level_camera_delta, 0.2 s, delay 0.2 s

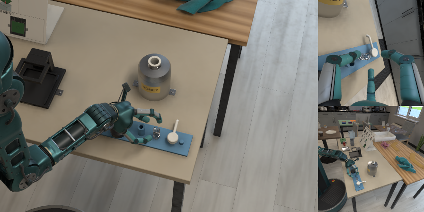R -7 1431 852, 78 63 9, 41 -39 -83, 57, tips 0 -37 153, 32 18 152, -32 19 152. Base. Camera 2275, 1 84 54, 100 -1 0

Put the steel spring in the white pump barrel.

R526523501500500500499t500500500i499500500m501500500 B500500500
